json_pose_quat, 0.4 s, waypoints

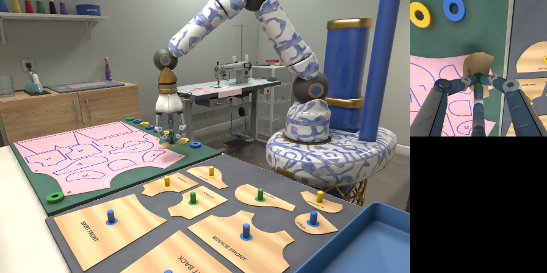R 426 -276 90, -1 0 -100, 56 83 -1, 9, tips 0 -14 146, 11 6 146, -11 6 146. Base. Camera 908 480 386, -61 -73 -32, -76 65 -3
{"arm": {"position": [0.426, -0.276, 0.090], "rotation": [0.004, -0.293, -0.956, 0.003], "gripper": 0.009, "thumb": [0.000, -0.014, 0.146], "index": [0.011, 0.006, 0.146], "middle": [-0.011, 0.006, 0.146]}, "base": [0.000, 0.000, 0.000]}

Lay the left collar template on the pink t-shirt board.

{"arm": {"position": [0.458, -0.326, 0.090], "rotation": [0.004, -0.074, -0.997, 0.004], "gripper": 0.000, "thumb": [0.000, -0.008, 0.143], "index": [0.002, 0.001, 0.141], "middle": [-0.002, 0.001, 0.141]}}
